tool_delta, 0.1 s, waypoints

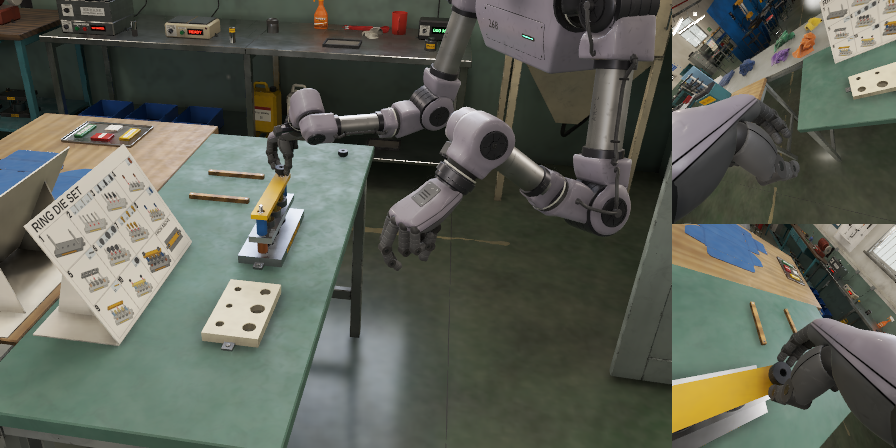R -135 710 1599, 1 100 1, -60 -1 80, 37, tips 15 21 124, 23 72 125, 5 73 126, -12 42 57, -28 40 52. L 128 555 903, 0 100 0, 94 0 35, 36, tips 15 -21 124, 23 -72 125, 5 -72 126, -11 -40 66, -27 -37 59. Base. Camera 869, 1 48 88, 100 -2 0

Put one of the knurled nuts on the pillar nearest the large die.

R499499500500501444504t500497500i500502500m500501500r500499505l500499503 L500500500500500500501t500500500i500501500m500500500r500500500l500500500 B500501501
